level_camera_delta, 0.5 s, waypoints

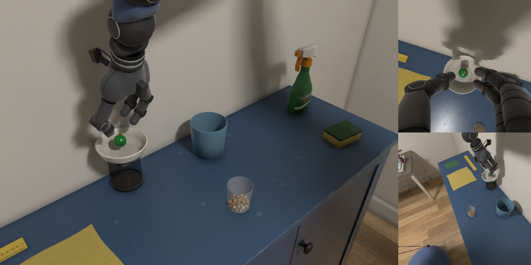R -175 446 661, -24 93 28, 58 -9 81, 39, tips 0 -32 177, 15 31 178, -15 30 178. Camera 1443, 0 59 81, 100 0 0

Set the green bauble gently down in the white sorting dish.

R544452481503500506594t500449500i500552500m500549500
